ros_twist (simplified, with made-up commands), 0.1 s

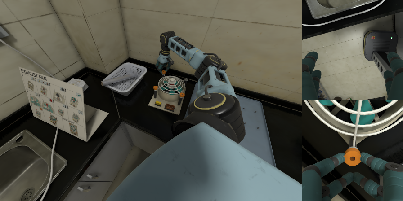R 473 -592 116, 9 -3 -100, 31 95 0, 19, tips 18 -18 130, 19 18 130, -19 6 126, -19 -4 126. L 230 392 296, 0 0 -100, 0 -100 0, 112, tips 19 66 131, 19 -66 131, -19 -66 131, -19 66 131. Base. Head -48 51. Camera 102 -56 565, 42 -46 -78, -74 -67 0

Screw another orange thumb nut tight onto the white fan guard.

right_twist: {linear: {x: -0.029, y: -0.025, z: 0.000}, angular: {x: 0.01, y: -0.05, z: -2.06}}
right_gripper: {position: 0.004}
right_thumb: {thumb_x: 0.000, thumb_y: 0.000, thumb_z: 0.000}
right_index: {index_x: 0.000, index_y: 0.000, index_z: 0.000}
right_middle: {middle_x: 0.000, middle_y: 0.000, middle_z: 0.000}
right_ring: {ring_x: 0.000, ring_y: 0.000, ring_z: 0.000}
left_twist: {linear: {x: 0.000, y: 0.000, z: 0.000}, angular: {x: 0.00, y: 0.00, z: 0.00}}
left_gripper: {position: 0.112}
left_thumb: {thumb_x: 0.000, thumb_y: 0.000, thumb_z: 0.000}
left_index: {index_x: 0.000, index_y: 0.000, index_z: 0.000}
left_middle: {middle_x: 0.000, middle_y: 0.000, middle_z: 0.000}
left_ring: {ring_x: 0.000, ring_y: 0.000, ring_z: 0.000}
cmd_vel: {linear: {x: 0.000, y: 0.000}, angular: {z: 0.00}}
head: {pan: 0.00, tilt: 0.00}
